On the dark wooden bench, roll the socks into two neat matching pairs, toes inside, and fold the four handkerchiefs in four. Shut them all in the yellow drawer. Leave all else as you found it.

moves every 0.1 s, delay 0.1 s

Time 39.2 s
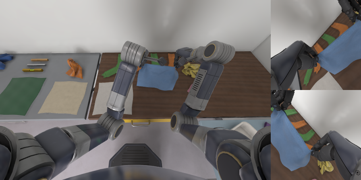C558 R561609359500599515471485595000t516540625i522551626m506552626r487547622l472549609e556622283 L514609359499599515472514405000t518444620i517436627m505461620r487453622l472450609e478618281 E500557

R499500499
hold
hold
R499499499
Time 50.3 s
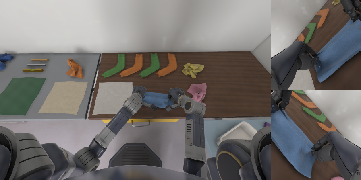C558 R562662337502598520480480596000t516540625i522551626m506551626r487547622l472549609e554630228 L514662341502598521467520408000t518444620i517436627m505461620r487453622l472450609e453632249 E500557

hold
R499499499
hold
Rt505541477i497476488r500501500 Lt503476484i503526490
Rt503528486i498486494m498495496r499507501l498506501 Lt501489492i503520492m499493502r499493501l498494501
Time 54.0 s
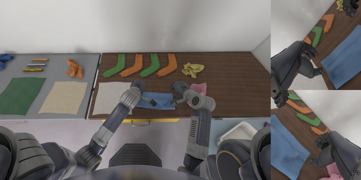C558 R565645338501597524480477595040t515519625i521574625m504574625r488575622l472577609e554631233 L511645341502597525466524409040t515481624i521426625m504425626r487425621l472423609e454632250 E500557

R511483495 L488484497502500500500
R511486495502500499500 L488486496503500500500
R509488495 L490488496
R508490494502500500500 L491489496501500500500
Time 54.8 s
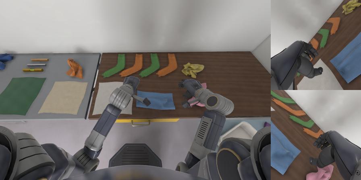C558 R573635334502596529480472594040t515519625i521574625m504574625r488575622l472577609e553632235 L503635339502596529467528410040t515481624i521426625m504425626r487425621l472423609e452632247 E500557

L500499499
hold
hold
L500500500
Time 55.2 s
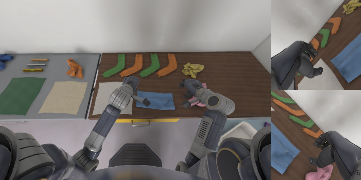C558 R573635334502596529480472594040t515519625i521574625m504574625r488575622l472577609e553632235 L503635339502595530467529410040t515481624i521426625m504425626r487425621l472423609e452632247 E500557

L500500501501499499500
R500499499 L500500502502498498500
L501500504502496497500
L502500506503495497500
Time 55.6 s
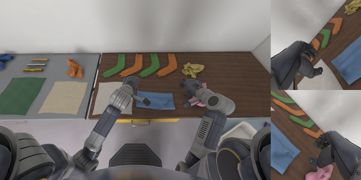C558 R573635334502596529480472594040t515519625i521574625m504574625r488575622l472577609e553632235 L503635341503595532471531409040t515481624i521426625m504425626r487425621l472423609e452632247 E500557

L503500507504494496500
L504500508506494495500
L505499509507493494500
L507498509508493493500
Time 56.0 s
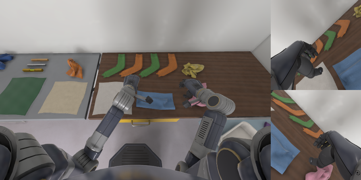C558 R573635334502596529480472594040t515519625i521574625m504574625r488575622l472577609e553632235 L505635345506592539483540410040t515481624i521426625m504425626r487425621l472423609e451632247 E500557

L509496509509494491500
L511495509510496490500
L515493509511498489500
L519491508512499488500
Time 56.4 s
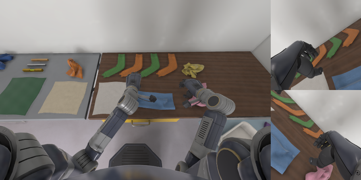C558 R573635334502596529480472594040t515519625i521574625m504574625r488575622l472577609e553632235 L511632350517583553495554416040t515481624i521426625m504425626r487425621l472423609e451632246 E500557

L523488506513502486500e497500503
L527484503513505485500e496500504
L530481500513509484500e498500504
L536478496513513483500e500500505
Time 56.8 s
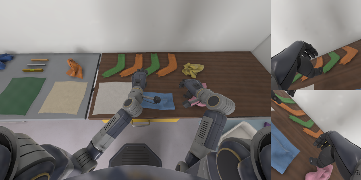C558 R573635334502596529480472594040t515519625i521574625m504574625r488575622l472577609e553632235 L524625352538566565503569428040t515481624i521425625m504425626r487425621l472423609e450632248 E500557

L538475492512517483500e501500506
L540473487511522484500e501500508
L539473482508526486500e501499511
L536476479505528490500e501499514
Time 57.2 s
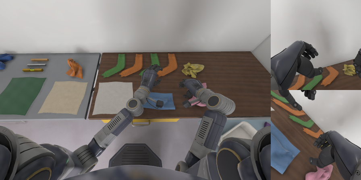C558 R573635334502596529480472594040t515519625i521574625m504574625r488575622l472577609e553632235 L542613347570543556500579439040t515481624i521425625m504425626r487425621l472423609e450632252 E500557

L530483477502529495500
L524491475499529500500
L517500474495528506500
L511510474492525511500
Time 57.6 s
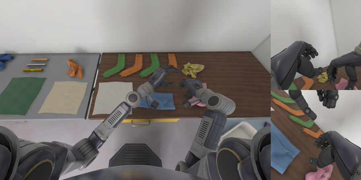C558 R573635334502596529480472594040t515519625i521574625m504574625r488575622l472577609e553632235 L554610335587544521474578443040t515481624i521425625m504425626r487425621l472423609e450631259 E500557

L506519475490522515500e495495519
L499526477487518520500e493494522
L491531482486513525500e493494523
L485532487487508528500e493493523
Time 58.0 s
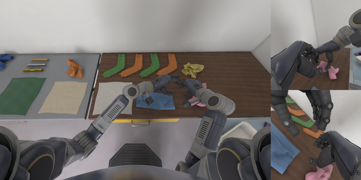C558 R573635334502596529480472594040t515519625i521574625m504574625r488575622l472577609e553632235 L554622324572568488439555443040t515481624i521425625m504425626r487425621l472423609e448629267 E500557

L479530493488501529500e492492523
L475527498491495528500e492491522
L472523504494491527500e492491521
L470518508496488525500e493490521
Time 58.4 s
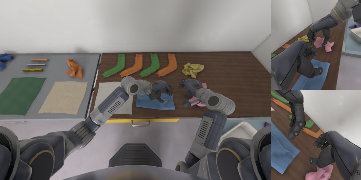C558 R573635334502596529480472594040t515519625i521574625m504574625r488575622l472577609e553632235 L542635323539590480427517434040t515481624i521425625m504425626r487425621l472423609e444626276 E500557

L470512512498485522500e493490520
L470507514501483519500e493490518
L471503514503483516500e494490516
L473500515504484514500e495491514
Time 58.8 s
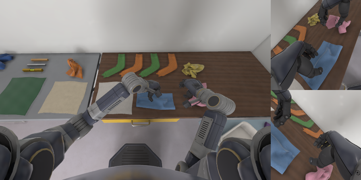C558 R573635334502596529480472594040t515519625i521574625m504574625r488575622l472577609e553632235 L528639330515598487444498417040t515481624i521425625m504425626r487425621l472423609e441622283 E500557

L476497514505485511500e496491512
L479495512505486509500e495492510
L482495510505488507500e496493509
L485495508505490505500e497495507
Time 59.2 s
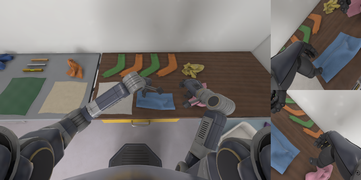C558 R573635334502596529480472594040t515519625i521574625m504574625r488575622l472577609e553632235 L518638336503600496463498407040t515481624i521425625m504425626r487425621l472423609e440619288 E500557

L489496505504493503500e498497505
L494497502502496502500e499498503
Le500498502
L499499500
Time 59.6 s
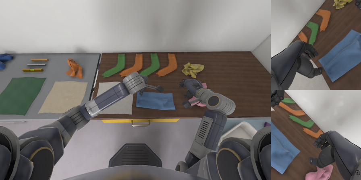C558 R573635334502596529480472594040t515519625i521574625m504574625r488575622l472577609e553632235 L515637338500600500470500405040t515481624i521425625m504425626r487425621l472423609e439617289 E500557

hold
hold
R499500499i500501500r500501500l500501500 L500501499t500501500
R496504499499500500500t500498500i500502500m500502500r500502500l500502500 L500504499t500502500i500498500m500498500r500498500l500498500
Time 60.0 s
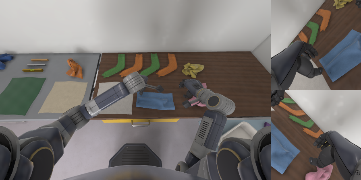C558 R573635334502596529480472594040t515519625i521574625m504574625r488575622l472577609e553632235 L515637339500600500470500405040t515481624i521425625m504425626r487425621l472423609e439617289 E500557

R492509499497499500500 L500507498
R490512500496499500500 L499510498
R488514501495499500500 L499513499
R487516501494499500500 L499515499
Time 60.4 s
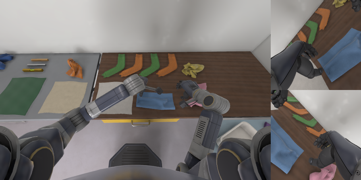C558 R569640334501597523479478595044t515517625i521576625m504576625r488577622l472578609e553632234 L515642338500600500470500405044t515483624i521424625m504423626r487423621l472421609e438619287 E500557

R486518501493499500500 L500516499
R486520500492499500500 L500517499
R487520500491498500500 L500519499
R489520501490498500500 L500519499
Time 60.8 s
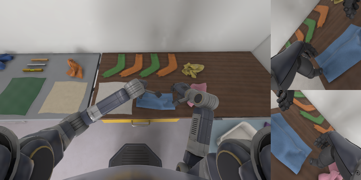C558 R563649335501599511477490597044t515517625i521576625m504576625r488577622l472578609e554632236 L515650338500600500470500405044t515483624i521424625m504423626r487423621l472421609e438622282 E500557

R492519501490498501500 L499518499501499500500
R496518500493499501500 L499516499e498503495
R499515500 L500515498500500500500
R499513499 L500512499
